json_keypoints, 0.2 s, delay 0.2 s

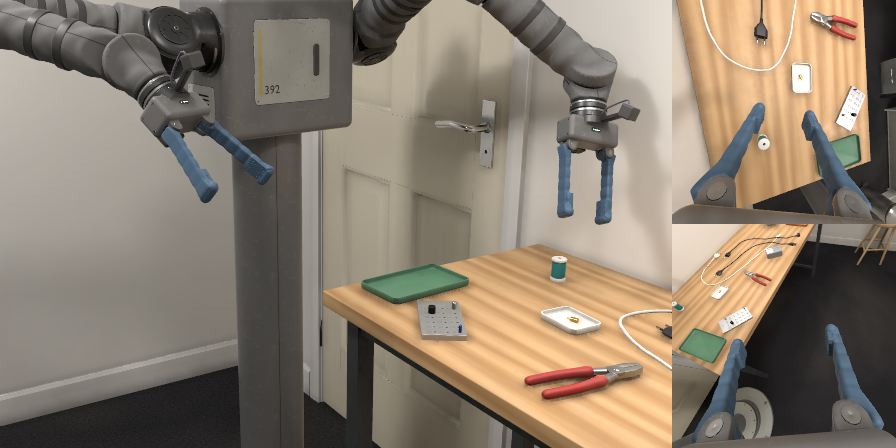R 461 -343 250, 71 30 -64, 41 -91 3, 124. L 644 232 152, 31 -35 -89, -36 -90 23, 60. Camera 1452 -921 522, -76 58 -28, 61 80 0
{"right": {"points": [375.0, -378.8, 326.5, 431.2, -277.4, 248.1, 489.8, -408.9, 252.3]}, "left": {"points": [606.8, 273.1, 258.4, 629.1, 195.4, 161.0, 658.3, 267.8, 142.9]}}

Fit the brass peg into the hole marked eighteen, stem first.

{"left": {"points": [658.1, 242.0, 232.0, 668.7, 171.4, 131.3, 707.8, 213.6, 122.6]}}
